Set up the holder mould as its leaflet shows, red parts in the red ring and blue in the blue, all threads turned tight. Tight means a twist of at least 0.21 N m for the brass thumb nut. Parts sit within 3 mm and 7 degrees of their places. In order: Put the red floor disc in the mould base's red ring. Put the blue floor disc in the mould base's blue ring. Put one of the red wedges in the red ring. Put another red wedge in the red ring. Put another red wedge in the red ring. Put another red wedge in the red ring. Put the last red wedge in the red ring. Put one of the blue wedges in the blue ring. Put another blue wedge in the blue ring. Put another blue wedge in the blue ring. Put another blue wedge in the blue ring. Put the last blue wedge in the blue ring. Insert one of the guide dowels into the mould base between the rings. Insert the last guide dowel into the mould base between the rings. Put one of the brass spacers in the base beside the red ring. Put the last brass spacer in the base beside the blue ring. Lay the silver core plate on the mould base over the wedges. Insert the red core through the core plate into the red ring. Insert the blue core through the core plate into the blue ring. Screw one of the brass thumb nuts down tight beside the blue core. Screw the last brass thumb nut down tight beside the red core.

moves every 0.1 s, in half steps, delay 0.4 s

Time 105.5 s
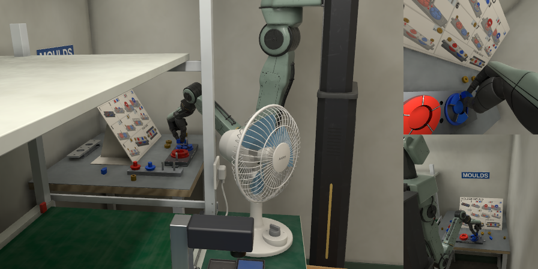C516 R472625682511597520434492574003t520541648i522571650m508554576r487552567e551619616

R501508497
R501510497
R500510500
R500506500
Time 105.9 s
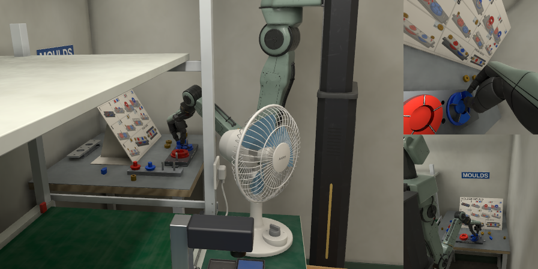C516 R472628682512597520434492575003t520541648i522571650m508554576r487552567e553619615

hold
hold
hold
hold
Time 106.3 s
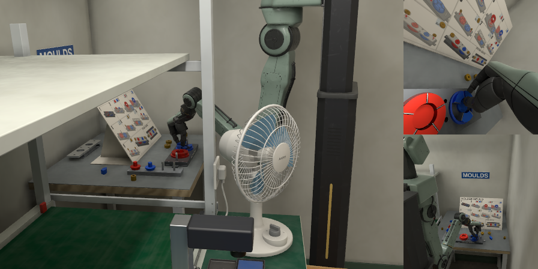C516 R472630682511597520434492575003t520541648i522571650m508554576r487552567e554619615

R500506500t501504499i500496499
Rt500499500i500499500
Ri500501500
hold
Rt500498500i500501499
hold
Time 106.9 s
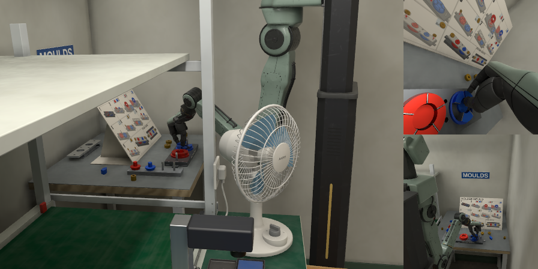C516 R472630682511597520434492575004t520541648i522572650m508554576r487552567e554619615

R503494501t501495501i500503500
R503482501t501495501
R500466506t500493500i499505500m500499504r500499503
R500456513499502503500i499504500m500498508r500497507
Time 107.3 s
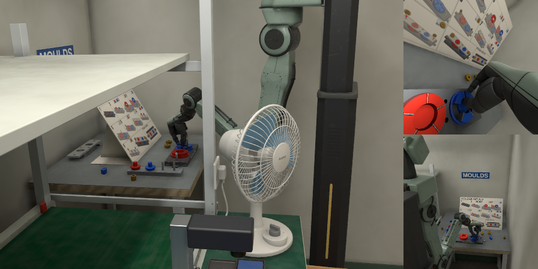C516 R472630682511597520434492575005t519540648i522574650m508554576r487552567e554619615

R504454530495504504500m500498509r500497508
R505462549494506506500i499502500m500498505r500498508
R508476569490508509500m500499504r500499505
R509490585489510510500m499500503r500500504
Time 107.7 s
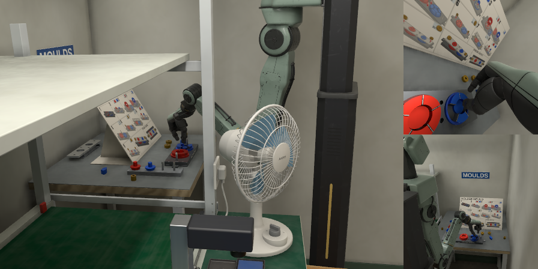C516 R472623683511597520434492575014t520533648i521579650m508553580r487550570e550618617

R510510589489512512500
R509528585490510514500m500501502
R510544568491508511500m500501502
R506550551494508508500m500501502
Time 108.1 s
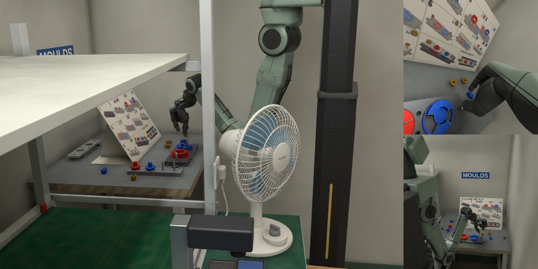C516 R473618697506599512439494579015t520532648i520581650m508551587r487548578e544616626

R503544528
R502534512501502502500
R501520502
hold
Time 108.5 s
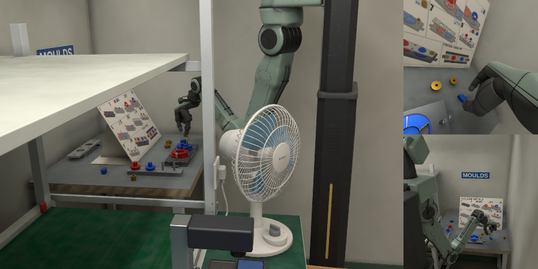C516 R475626713498600504445495584016t520532648i520581650m508552589r487549580e545615632

hold
hold
R500500500
hold
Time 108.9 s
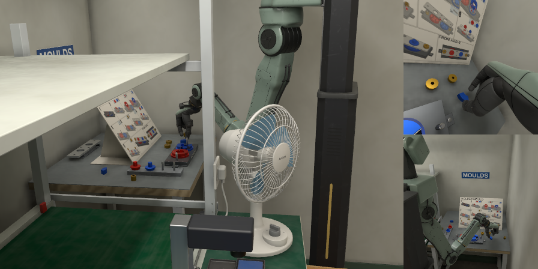C516 R475631714497600504446495584016t520532648i520581650m508552589r487549580e546615631

hold
R500510500
R500520500
R499522498t500504500i500496500
R499520498501500502500
R500512500
Rt500503500i501496500
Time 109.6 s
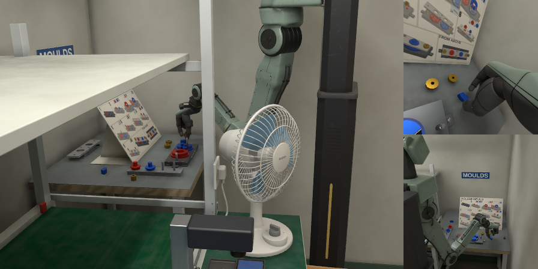C516 R475632714497600505446495584016t520532648i520581650m508552589r487549580e547616630

R500500500i501496500
Rt499502500i500496500
Rt500503500i500496500
Ri500496500
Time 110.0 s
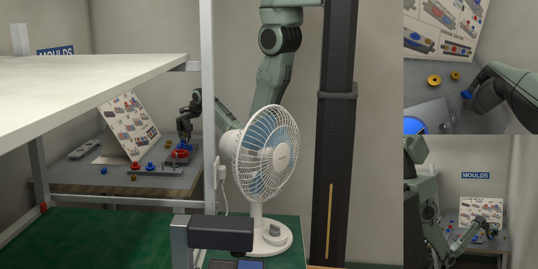C516 R475636714497600505446494584010t520535648i521578650m508552589r487549580e548616629

Rt500503500i501496500
Rt500499500i500499500
R500498500t500503499i500496499m500500499r500500499
R500484500t501507498i501493497m500500496r500500496
